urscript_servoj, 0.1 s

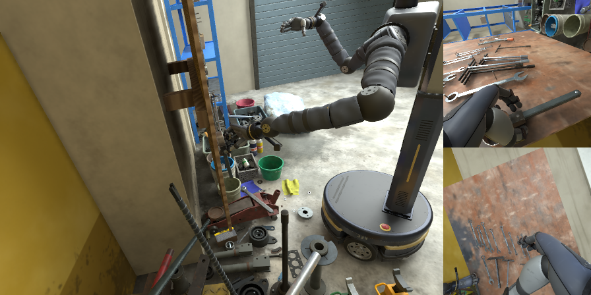R joints 40 17 4 107 -95 76 -153, 532 -108 1137, -12 93 -34, 87 27 42, 96, tips 15 -12 123, 21 106 124, 4 106 125, -13 107 122, -28 104 102. L joints -40 76 20 92 58 -4 -51, 512 622 835, 61 62 -50, -71 70 0, 36, tips 15 -22 124, 24 -72 125, 6 -73 125, -10 -40 67, -22 -39 59. Torso joints 627. Camera -39 1272 1370, 56 -64 -53, -80 -58 -14
servoj([0.6943, 0.3004, 0.0616, 1.8632, -1.6508, 1.3256, -2.6623]) # right
rq_move(0) # right
set_thumb([0.015, -0.012, 0.123]) # right
set_index([0.021, 0.106, 0.124]) # right
set_middle([0.004, 0.106, 0.125]) # right
set_ring([-0.013, 0.107, 0.122]) # right
set_little([-0.028, 0.104, 0.102]) # right
servoj([-0.6936, 1.3183, 0.3458, 1.6080, 1.0073, -0.0704, -0.8839]) # left
rq_move(160) # left
set_thumb([0.015, -0.022, 0.124]) # left
set_index([0.024, -0.072, 0.125]) # left
set_middle([0.006, -0.073, 0.125]) # left
set_ring([-0.010, -0.040, 0.067]) # left
set_little([-0.022, -0.039, 0.059]) # left
set_torso([0.627])

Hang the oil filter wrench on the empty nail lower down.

servoj([-0.6930, 1.3198, 0.3441, 1.6074, 1.0084, -0.0694, -0.8828]) # left
set_thumb([0.015, -0.021, 0.124]) # left
set_little([-0.021, -0.039, 0.059]) # left
